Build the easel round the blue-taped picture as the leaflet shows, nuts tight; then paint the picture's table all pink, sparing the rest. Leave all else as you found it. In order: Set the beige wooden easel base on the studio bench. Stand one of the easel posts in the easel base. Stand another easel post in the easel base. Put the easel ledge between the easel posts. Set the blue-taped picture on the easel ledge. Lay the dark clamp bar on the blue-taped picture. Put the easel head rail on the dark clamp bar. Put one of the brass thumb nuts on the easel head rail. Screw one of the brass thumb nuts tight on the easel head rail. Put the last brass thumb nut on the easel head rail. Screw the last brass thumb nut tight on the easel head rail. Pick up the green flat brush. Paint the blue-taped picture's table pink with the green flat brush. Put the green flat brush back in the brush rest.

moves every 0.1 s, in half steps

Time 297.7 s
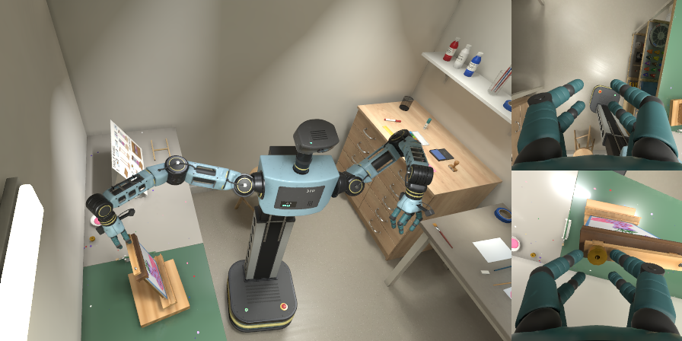C544 R402794438518598506564493423035t519474631i519526631m481525631r481475631e448743487 L666744438504595469408491462036t519526631i519474631m481474631r481526631e681714526

hold
R504498501497490499500
R503498501
hold
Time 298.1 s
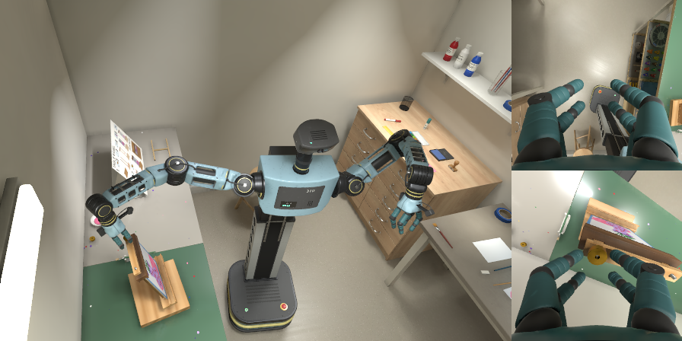C544 R402794437518598505571490430035t519474631i519526631m481525631r481475631e448743487 L666744438504595469408491462036t519526631i519474631m481474631r481526631e681714526

hold
R504498501t500508500i500491500m500492500r500508500
Rt500501500i500497499m500497499r500503499
R504498501t500505499i500491498m500491498r500509498
Rt500504500i500495500m500495500r500505500
